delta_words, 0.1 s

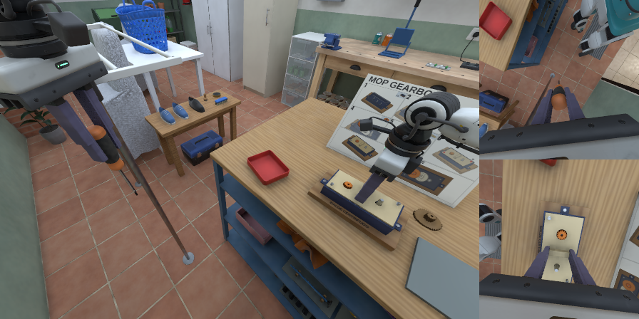R 361 437 310, 0 100 0, 72 0 69, 49. L -258 232 266, 0 100 0, -21 0 -98, 29. Camera 1370, 0 70 71, 100 0 0

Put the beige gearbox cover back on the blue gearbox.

R down 2 tipaway 0 close 10 L right 0 close 29
